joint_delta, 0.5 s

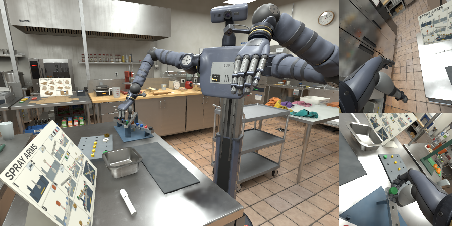R joints 24 105 -71 111 42 -9 53, 362 -517 1034, 0 0 -100, 100 0 0, 17, tips 15 28 124, 24 60 125, 6 60 125, -10 42 56, -22 42 51. L joints 81 49 -53 107 63 -97 47, 563 237 1328, 0 0 -100, -100 0 0, 96, tips 15 12 123, 21 -106 124, 4 -106 125, -13 -107 122, -28 -104 102. Torso joints 891. Base. Camera 1100 383 1392, -77 -58 -26, -60 80 1

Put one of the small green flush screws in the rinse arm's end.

R509485488488488499504485t501517495i499492497m500493497r500500500l501500500 L501496498496498500500500 B500500500
